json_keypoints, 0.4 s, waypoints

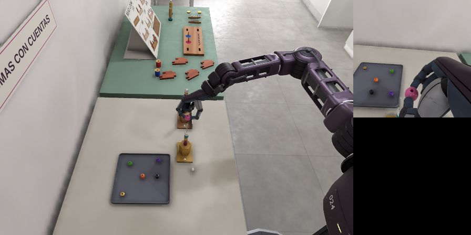R 512 -299 189, 7 56 -83, 98 -18 -4, 8, tips 15 24 90, 15 52 92, 6 37 54, -9 35 48, -18 35 44. Base. Camera 481 272 832, 8 -66 -74, -99 -15 3
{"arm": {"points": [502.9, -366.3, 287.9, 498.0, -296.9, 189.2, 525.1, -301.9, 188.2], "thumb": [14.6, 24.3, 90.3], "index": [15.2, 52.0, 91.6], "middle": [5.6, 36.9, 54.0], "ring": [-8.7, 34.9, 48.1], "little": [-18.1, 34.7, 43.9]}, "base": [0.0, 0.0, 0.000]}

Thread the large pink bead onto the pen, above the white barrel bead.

{"arm": {"points": [501.8, -356.4, 287.6, 500.6, -287.7, 188.8, 520.2, -291.2, 188.1], "thumb": [15.2, 27.6, 88.4], "index": [15.9, 46.9, 89.4], "middle": [5.6, 36.9, 53.9], "ring": [-8.9, 35.1, 48.0], "little": [-17.6, 34.7, 43.8]}}
